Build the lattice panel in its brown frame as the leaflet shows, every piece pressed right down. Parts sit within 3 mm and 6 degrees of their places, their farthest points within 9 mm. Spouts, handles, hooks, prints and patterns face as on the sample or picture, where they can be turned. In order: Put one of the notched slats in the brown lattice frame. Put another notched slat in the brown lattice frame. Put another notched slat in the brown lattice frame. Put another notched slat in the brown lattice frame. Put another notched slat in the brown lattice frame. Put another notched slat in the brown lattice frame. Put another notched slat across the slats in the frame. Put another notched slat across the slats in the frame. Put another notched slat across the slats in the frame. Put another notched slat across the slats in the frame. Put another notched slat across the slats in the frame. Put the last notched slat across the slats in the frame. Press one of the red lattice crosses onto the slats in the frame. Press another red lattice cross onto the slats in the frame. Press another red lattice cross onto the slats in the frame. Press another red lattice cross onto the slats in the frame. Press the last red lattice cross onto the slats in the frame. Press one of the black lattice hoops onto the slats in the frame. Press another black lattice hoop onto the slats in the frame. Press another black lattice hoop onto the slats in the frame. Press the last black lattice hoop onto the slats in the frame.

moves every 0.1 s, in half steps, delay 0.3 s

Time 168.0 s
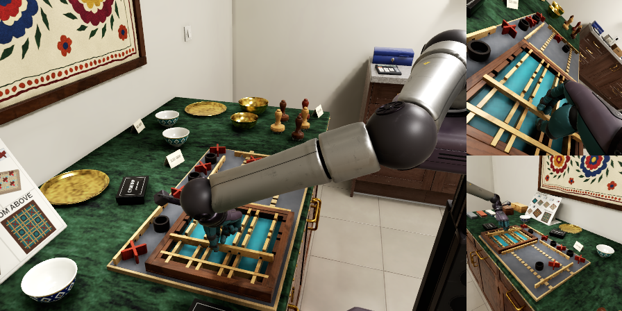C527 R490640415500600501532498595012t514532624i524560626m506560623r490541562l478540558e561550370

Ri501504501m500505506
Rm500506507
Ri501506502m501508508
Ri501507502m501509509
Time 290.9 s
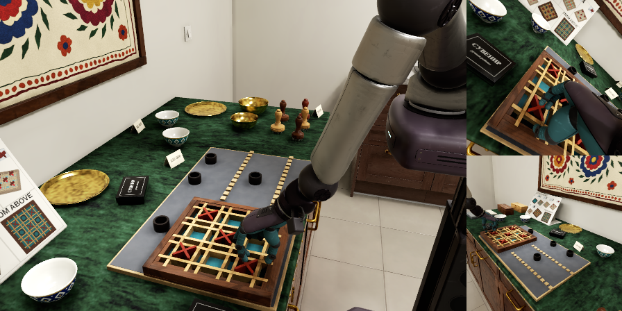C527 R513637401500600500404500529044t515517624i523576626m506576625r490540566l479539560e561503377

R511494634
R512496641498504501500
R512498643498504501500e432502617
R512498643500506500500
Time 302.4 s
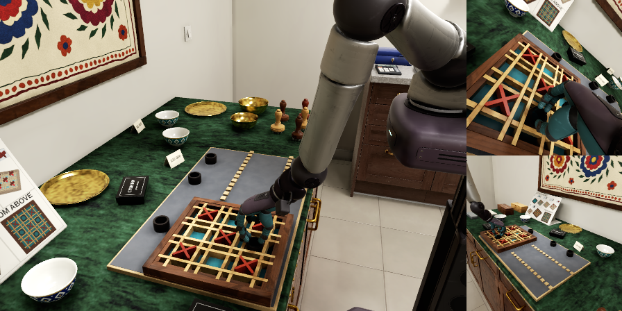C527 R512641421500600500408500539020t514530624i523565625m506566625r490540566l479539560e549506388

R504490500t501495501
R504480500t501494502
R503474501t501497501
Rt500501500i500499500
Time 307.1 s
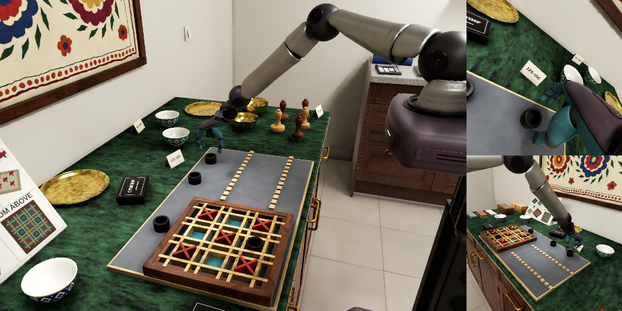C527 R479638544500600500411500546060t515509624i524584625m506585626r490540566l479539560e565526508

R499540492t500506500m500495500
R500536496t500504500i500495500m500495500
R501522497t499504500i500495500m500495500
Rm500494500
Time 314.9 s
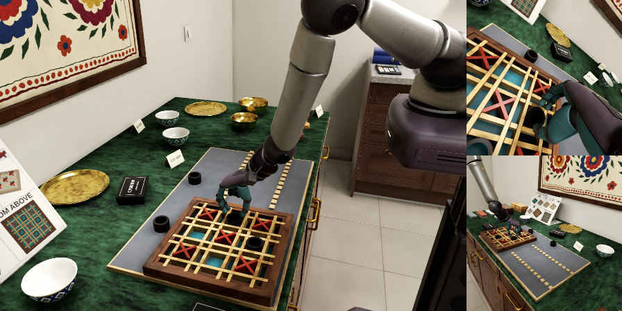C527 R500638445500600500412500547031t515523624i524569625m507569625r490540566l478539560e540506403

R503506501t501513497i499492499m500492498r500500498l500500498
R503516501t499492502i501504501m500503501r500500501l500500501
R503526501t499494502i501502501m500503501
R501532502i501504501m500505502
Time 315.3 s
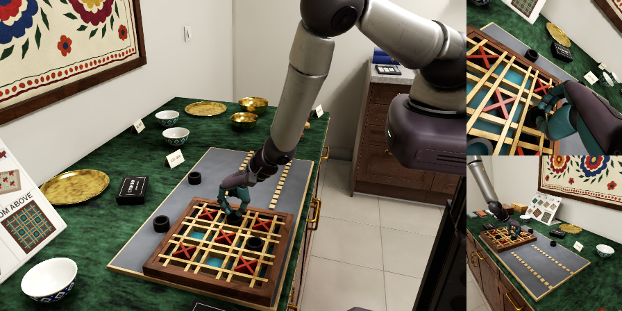C527 R500639445500600500412500547015t516533622i523564624m506563624r490540565l479539559e540507403

R503530501
R504530500t500496501i500503501m500502501
R504520500t500495502i500504501
R504504500m500503501
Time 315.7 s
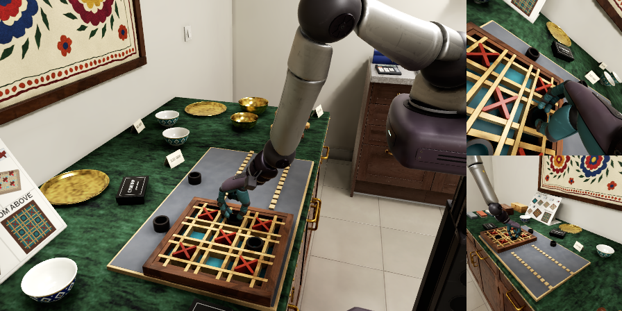C527 R500641446499600500412500547019t515530623i523564625m506565625r490540566l479539560e539509403

R504490500t501494502i501505501
R504480500t501493502i501505501m500503501
R506476500t501493501i500501500
R504480500t500500499i500498500m500499500
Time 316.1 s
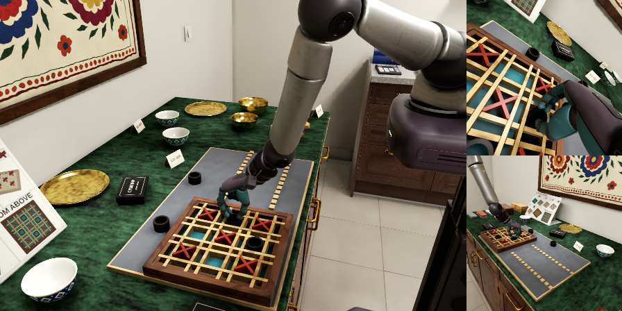C527 R500641446500600499412500547020t515530624i523566625m506566625r490540566l479539560e539509404

Rt500503499
R503496501
hold
hold
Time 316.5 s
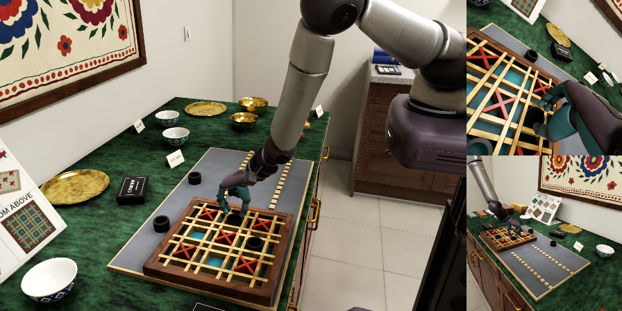C527 R500638445500600500412500547028t516525625i524567625m506567626r490540566l479539560e540506404

R494486517t499494500i500506500m500506500
R483476536t499482500i500518500m500518500
R466474568500502500500
R454482594t500488500
R444490613500504500500e471500605
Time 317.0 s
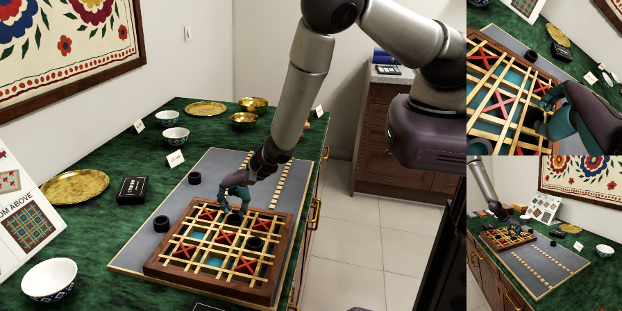C527 R500638446500600500412500547026t515526624i524567625m506567625r490540566l479539560e540505404

R439496623
R437496628501504502500
R435498631
R437498628501504502500
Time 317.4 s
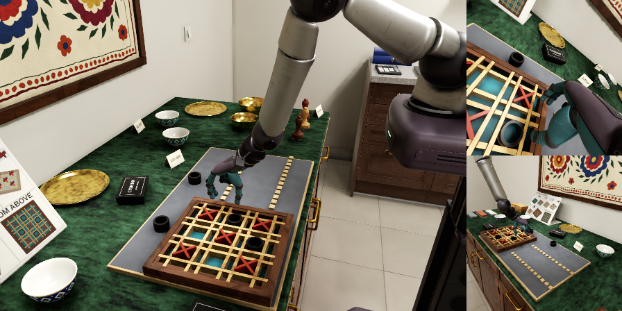C527 R493635459500600500412500548059t515510624i524584625m506584625r490540566l479539560e537503418

R437498628
R439498623500504500500
R442500615
R452506601
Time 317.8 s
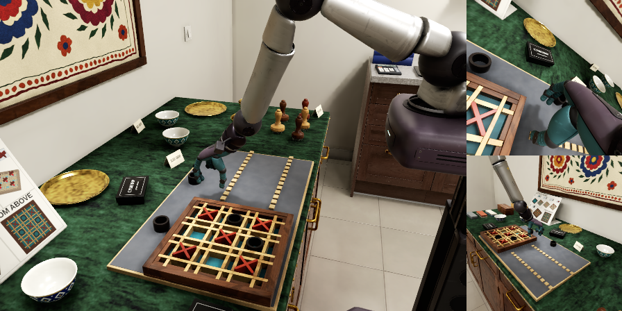C527 R483635478500600500413500549060t515509624i524584625m506584625r490540566l479539560e534504439

R460510583501502502500
R474518557
R483520534
R493516515
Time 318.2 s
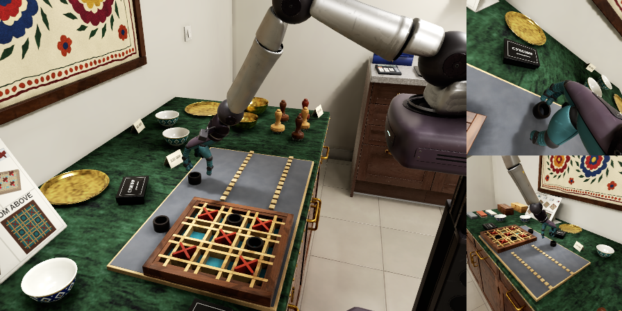C527 R471635500501600500414501551060t515509624i524584625m506584625r490540566l479539560e535509461

hold
hold
hold
hold
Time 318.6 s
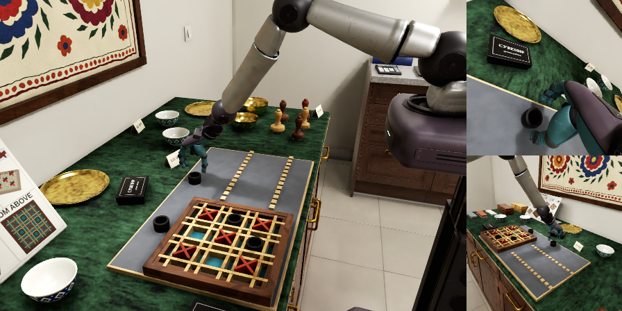C527 R467638508500600500414500551060t515509624i524584625m506584625r490540566l479539560e536515468

hold
hold
R501498497
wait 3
R503516501t500506500i500495500m500495500
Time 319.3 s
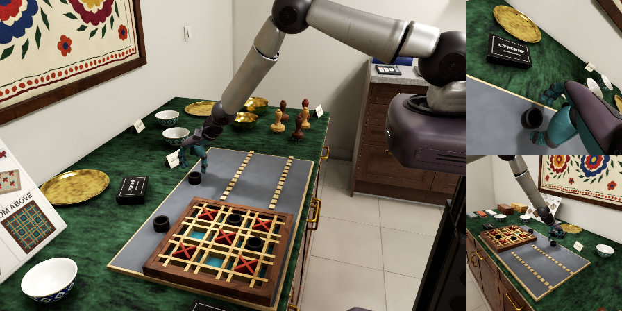C527 R467639508500600500414500551060t515509624i524584625m506584625r490540566l479539560e536515468

R503532501
R503540501i500495500m500495500
R502536499t500504500i500495500m500495500
R502522499t500504500i500495500m500495500
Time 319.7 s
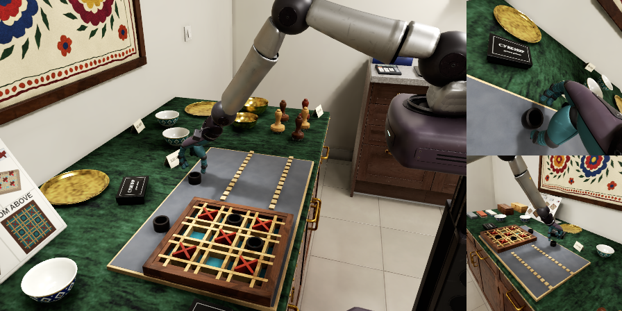C527 R467640508500600500414500551055t515512625i524582625m506582625r490540566l479539560e536515468

Rt500504500i500495500m500495500
Rt500504500i500495500m500495500
Rt500504500i500495500m500495500
Rt500499500i500499500m500498500
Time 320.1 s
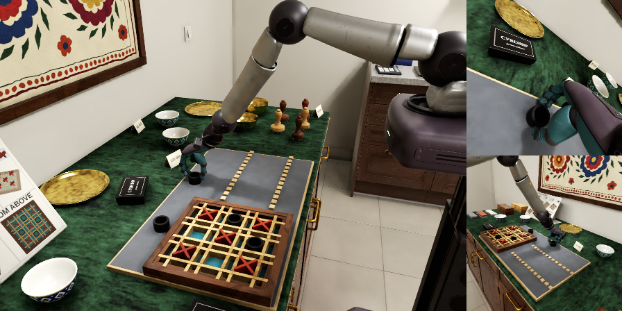C527 R467646508500600500414500551044t515517625i524576626m506576625r490540566l479539560e535521468

Rt501508499i499497499m500497499l500500499
Rt501516497i499493499m500494498r500500497l500500497
R502498499t502523495i499490498m500491497l501500497
R502486499t501521495r500500497
R502472499t501521495i499488497m500489496r500500497l501501497
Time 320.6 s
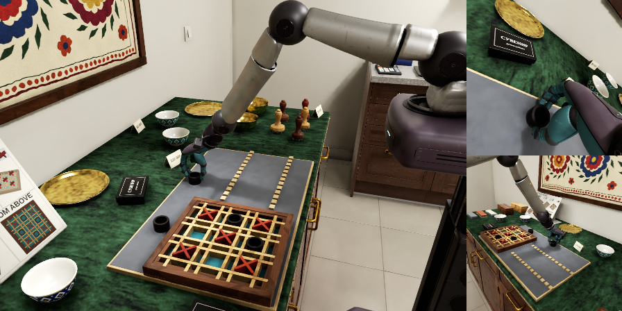C527 R467646508500600500414500551041t515517625i524573626m506573626r490540566l479539560e534521468

R503452501t501518496i499489498m500491497
R503436497t501515497i499491498m500492498r500500497
R505432479r500500497l500500498
R508436452l500500498
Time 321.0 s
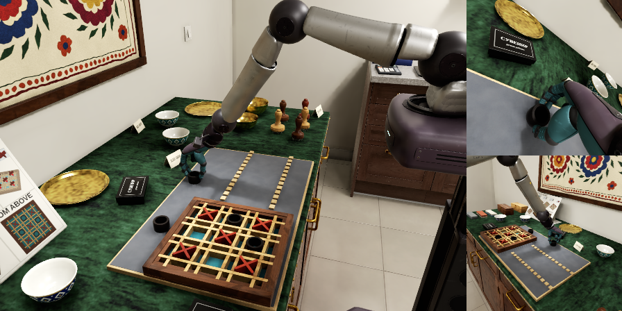C527 R467645508500600500414500551038t515520624i524573626m506572625r490540563l479539557e535520468

R510454417r500501497l500500498
R513472391
R515488375
R517494372r499501499l500501499
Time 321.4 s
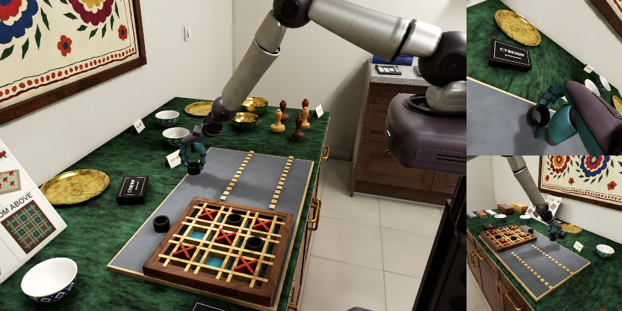C527 R468634505500600500414500551038t515519624i524572625m506572625r490540559l479540553e536510465

R519498372
R519498372
R518498370r500502499l500501499
R518498370
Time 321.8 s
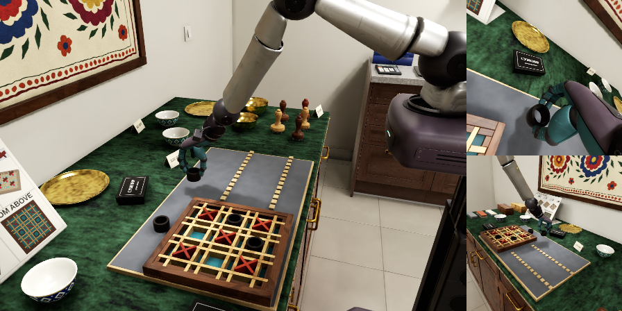C527 R469630488500600500414500551038t515519624i524572625m506572625r490541557l479540552e534505445

R518498370
R517500372
R516504381
R515510392
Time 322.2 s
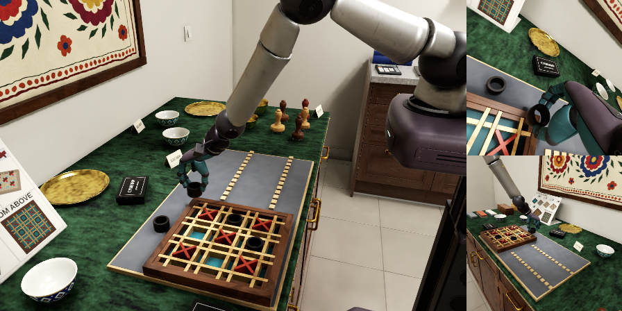C527 R472630466500600500414500551038t515519624i524572625m506572625r490543556l478542551e535504422

R514520412
R511526432
R506530459
R505528479
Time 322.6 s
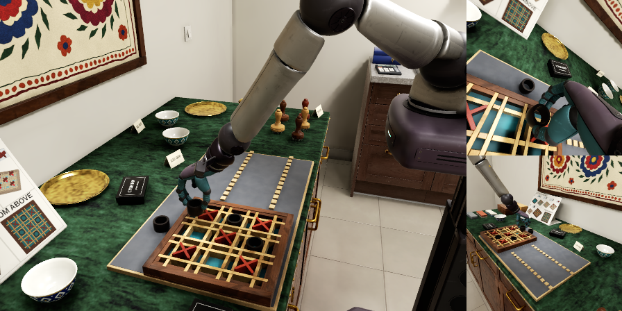C527 R475631443500600500414500551038t515519624i524572625m506572625r490543556l478542551e541507402

R504520492
Rt502516498
hold
R503498501
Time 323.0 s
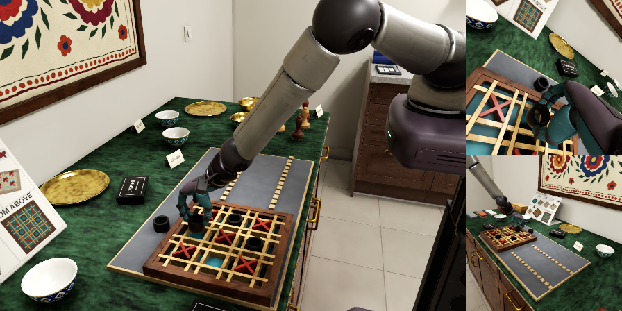C527 R476635434500600501414500551038t515519624i524572625m506572625r490543556l478542551e544512393

hold
hold
hold
hold
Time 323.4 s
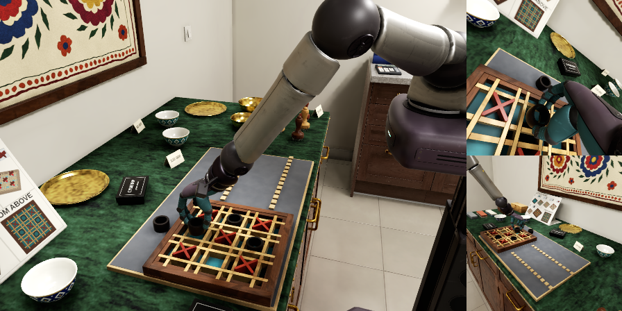C527 R476637433500600500414500551038t515519625i524572625m506572625r490543556l478542551e543514392

hold
R503498503
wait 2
R501502504
R501506504
R501510504
R503512503
R503516501
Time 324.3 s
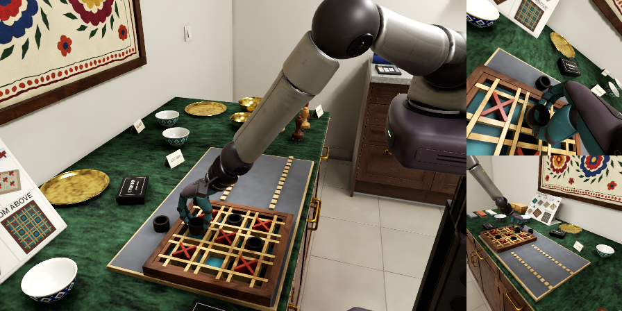C527 R476637433500600500414500551038t515519625i524572625m506572625r490543556l478542551e543514393

R503522501
R503526501
R503530501t502518496
R503524501t502520495
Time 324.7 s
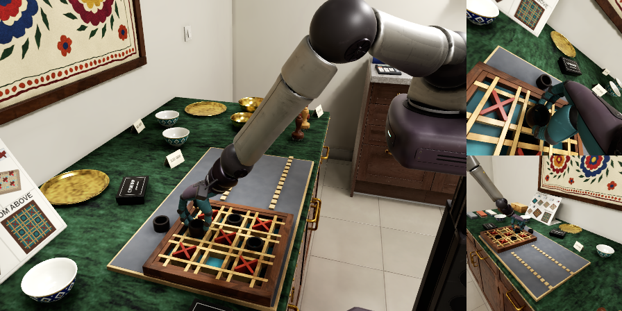C527 R476639434500600500414500551038t515519625i524572625m506572625r490543556l478542551e543516393

Rt502522495i498491499m499492498
R503510501t502523495
Ri498490498
R503510503500500500500i499490498
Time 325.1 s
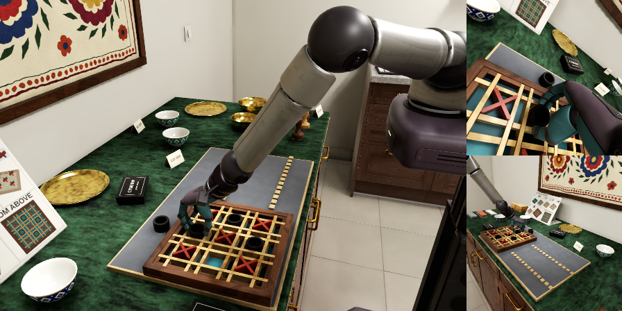C527 R476643434500600500414500551038t516518625i524571625m506571625r490543556l478542551e542519392

hold
hold
R503504501t501512498i499495499m500496499
R503498501t499500500i499500500m500501500
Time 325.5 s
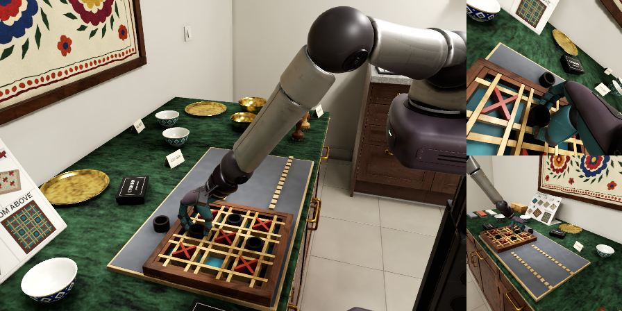C527 R476643433500600500414500551038t515518624i523571625m505571625r490543556l478542551e542519393

R503494501t500498500i500502500m500502500
R503488501t500496500i500504500m500504500
R504474500t500495500i500507500m500508500r500499502l500499501
R504462499r500496504l501497503
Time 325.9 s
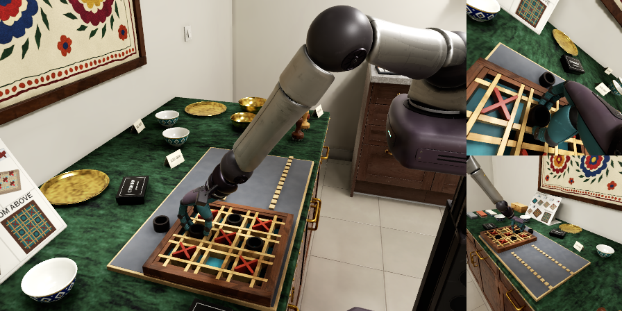C527 R476643433500600500414500551040t515517624i523572625m505572625r490543556l478542551e542519393

R502468499t500499500i500504500m501504500r500499505l500499504
R502482499t500502500r500499503l500499503
Rr500501505l501499506
hold
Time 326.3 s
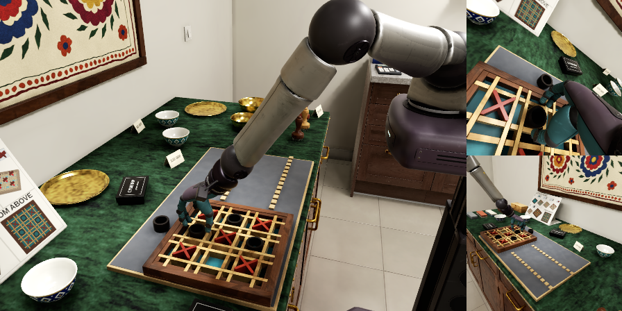C527 R476640433500600500414500551051t515512625i523578625m506578625r490542557l478541552e543516393

R503498501
Rr500500502
Rt500512500i500488500m500488500r500499502
R503500501
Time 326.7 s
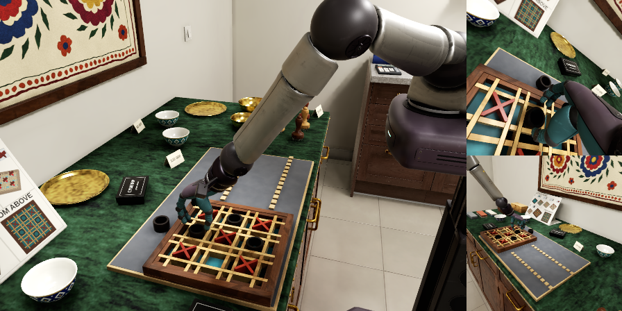C527 R476638433500600500414500551050t515514625i523579625m506579625r490541564l479539559e543514393

R503502501t500511500i500489500m500489500
Rt501511498i500495499m500495499r500500499
R503502501t500502500i500498500m500498500r500499500
R503502501t501510497i499494498m500494498r500500499l500501499
R503506501t500497500i500501500m500500501r500500501l500501500
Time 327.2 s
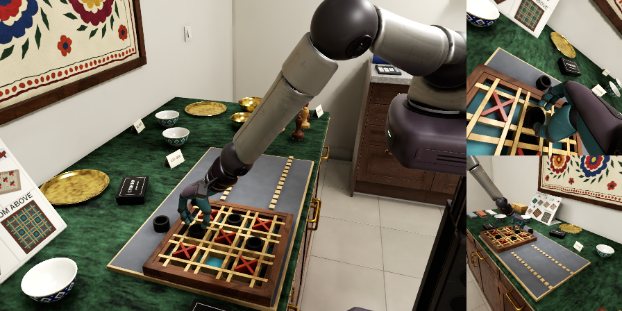C527 R476638433500600500414500551028t515525625i524568625m506568625r490540566l479539559e543514393

R503510501i500501500m500501500
R503514501t499495502i501503501m500503501l500500501
R503520501
R503524501
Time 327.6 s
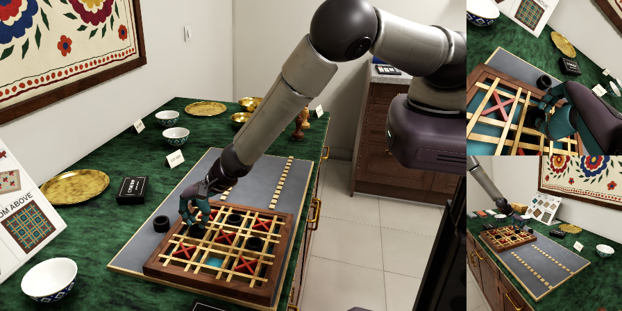C527 R476639433500600500414500551015t516533623i523563624m507563624r490540565l479539559e543515393

R503532501m500502501
R503530501
Rt501500500
R505522502m500503501
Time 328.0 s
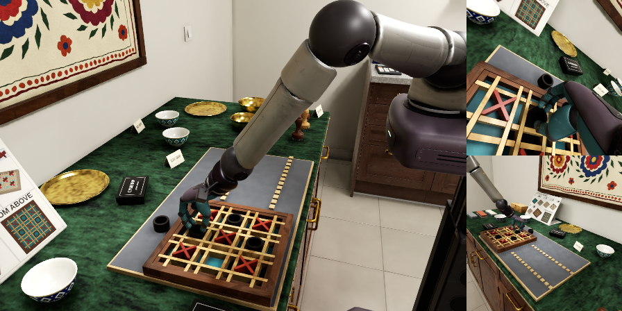C527 R475641433500600500414500551023t515527625i524566625m506565624r490540566l479539560e542517393

R505506502
R505492502m500503502
R505480502
R505476502t502500500
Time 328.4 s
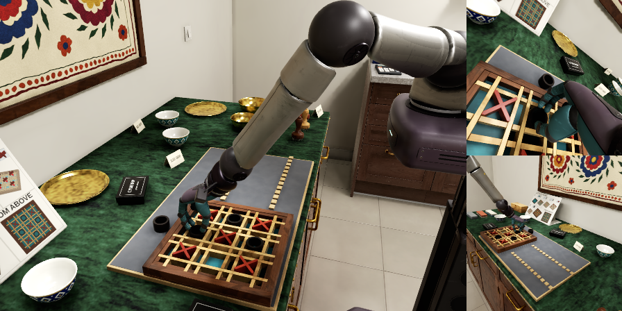C527 R475641433500600499414500551024t514527624i524566625m506565624r490540566l479539560e542517394

R505478502t501500500
Rt499500500m500499499
Rt499500500
hold
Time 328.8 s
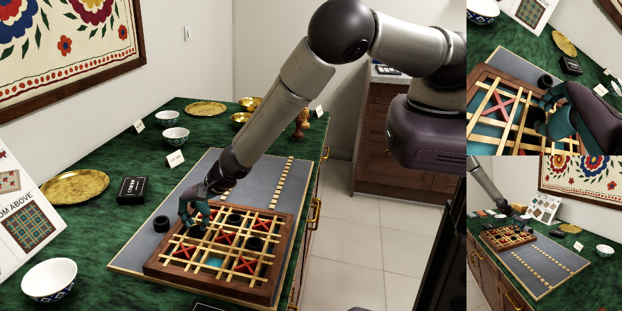C527 R475639433500600500414500551025t515527624i524566625m506568626r490540566l479539560e543515393

Rm500499500
R501498502t500494500i500506500m500506500
R488488509500504500500t500486500i500514500m500514500
R472478517500508500500m500513500
R445476531500518500500
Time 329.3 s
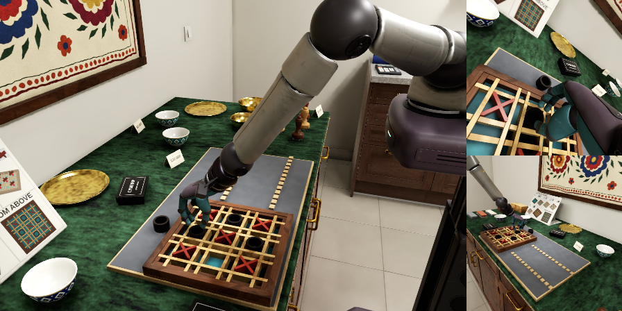C527 R476638433500600500414500551024t515527624i524566625m506567625r490540566l479539560e543514393

R424480541500526500500e479528523
R411490548500532500500
R407498549500534500500
R420506544501530502500
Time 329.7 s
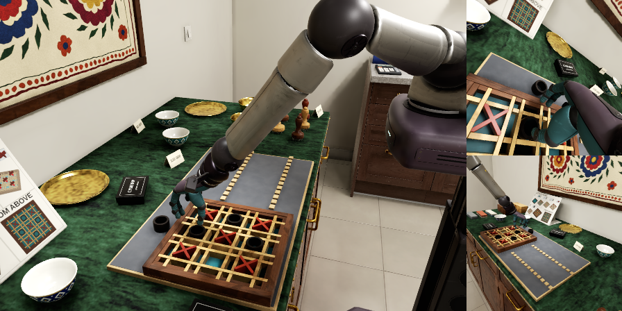C527 R470635436500600500417500556051t515514624i524580625m506580625r490540566l479539560e542514394

R434512535501524502500
R456518525501516502500
R473520514
R490516508
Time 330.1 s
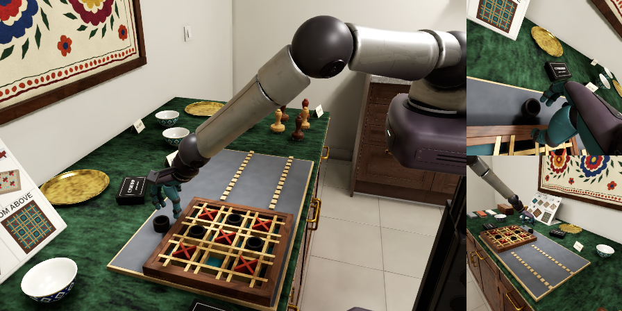C527 R456635443501600500428500570052t515513624i524580625m506580625r490540566l479539560e537523400

hold
hold
hold
R503514501
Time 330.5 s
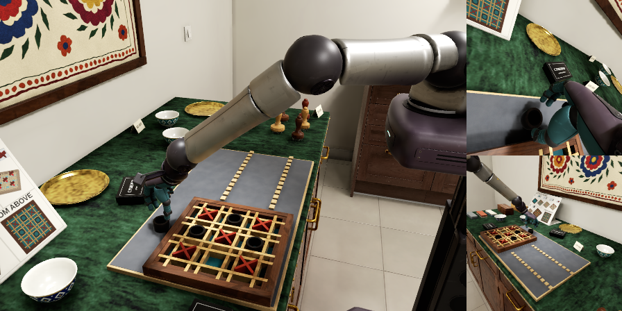C527 R450639446500600500433500574052t515513624i524580625m506580625r490540566l479539560e535531402

R503530501
R503538501
R503534501
R500520500
R503510501
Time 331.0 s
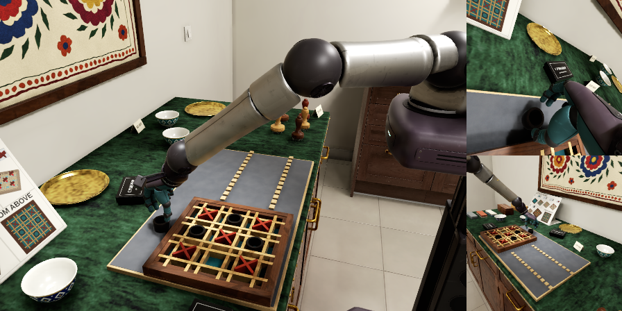C527 R450640446500600500433500574052t515513624i524580625m506580625r490540566l479539560e535533403

hold
hold
hold
Rt500506500i500495500m500495500
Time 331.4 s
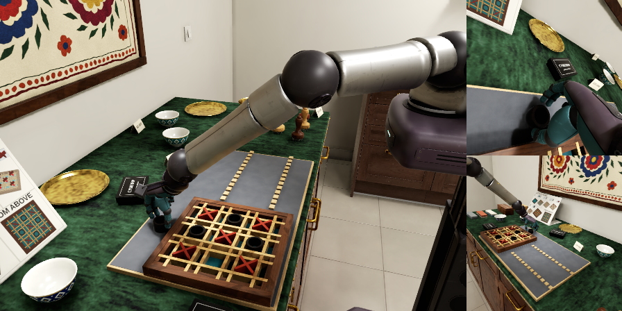C527 R450645446500600500433500574052t515513624i524580625m506580625r490540566l479539560e534537403

hold
Ri500495500m500495500
Rt500504500i500495500m500495500
Rt500504500i500495500m500495500
Rt500500499i499500500m500499500
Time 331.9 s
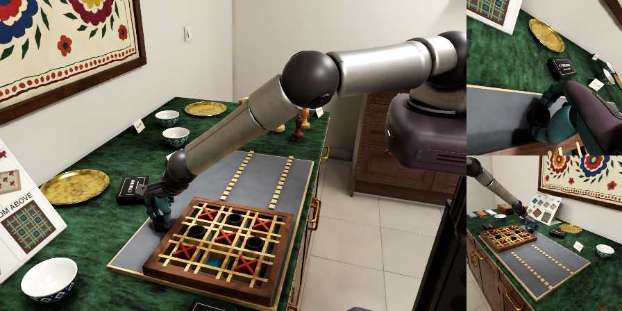C527 R450646446500600500433500574043t515518624i524576625m506576625r490540566l479539560e534537403

Rt501508499i499498500m500497499r500500499l500500499
Rt501516497i499495499m500494498r500500497l500500497
Rt502521496i499491498m500491497l501500497
Rt501519496i499490498r500500497
R503492501t501520496i499489498m500489497r500500497l501501498
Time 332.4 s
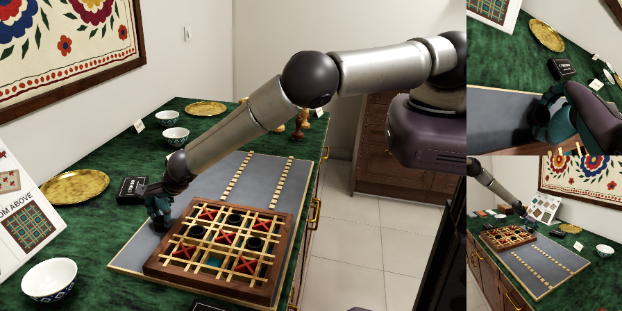C527 R450645446500600500433500574040t515519624i523574625m506574626r490540566l479539559e534537403

R503480501r500500497l501500498
R503462501t501520495r500500497l500500498
R503442501r500500497l500500498
R512432493
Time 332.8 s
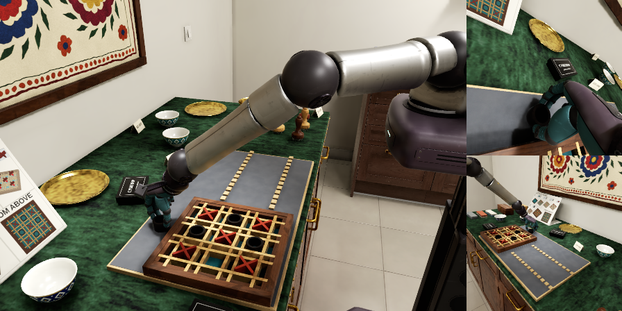C527 R450645446500600500433500574038t515520624i524573625m506573625r490540562l479540556e534537403

R527432475r500501497l500501498
R549446454
R570464431
R587480419r499501499l500501499
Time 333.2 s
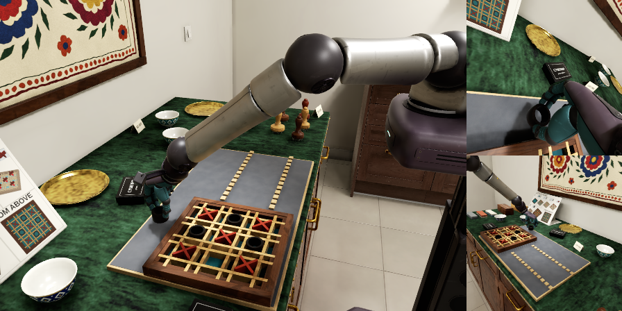C527 R450638446500600500433499574038t515520624i524573625m506573625r490540559l479540554e535530402

R595490411
R599496410
R598498408r500501499l500501499
R593502412
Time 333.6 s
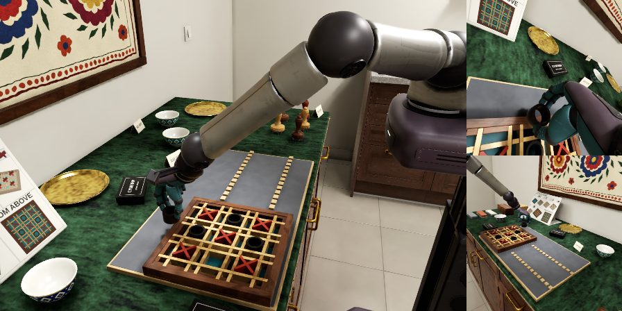C527 R462630434499600500433499574038t515520624i524573625m506573625r490541557l478541552e542521391

R586504417
R576512429
R562524443
R546530462
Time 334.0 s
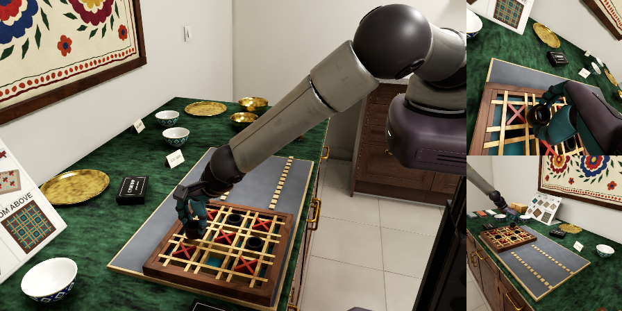C527 R477630419499600500433499574038t515520624i524573625m506573625r490542556l478542551e555517376

R526532478
R514524491
R506514498
hold
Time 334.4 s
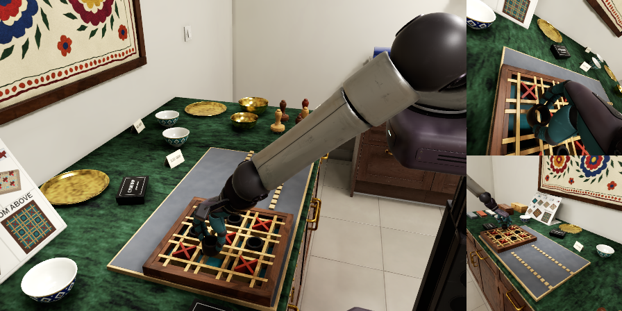C527 R487634410500600501433499574038t515520624i524573625m506573625r490542556l478542551e565519368

R503500501
hold
hold
R504502499
